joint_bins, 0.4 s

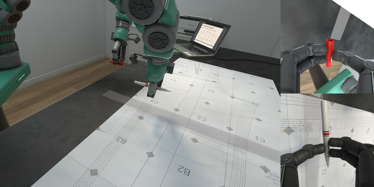R joints 11 16 6 12 21 27 -85, 750 -284 91, 18 45 -88, 41 77 48, 3, tips 0 -11 129, 12 9 130, -12 9 130. L joints -24 14 9 14 17 29 80, 634 -81 94, -18 -46 -87, -30 -82 49, 5, tips 0 15 128, 12 -8 130, -12 -7 131. Camera 585 -760 356, 20 84 -50, 98 -18 9

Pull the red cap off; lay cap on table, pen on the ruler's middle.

138 142 108 107 98 142 178 0 128 128 128 128 128 128 128 128 128 145 131 109 125 101 127 139 0 128 128 128 128 128 128 128 128 128
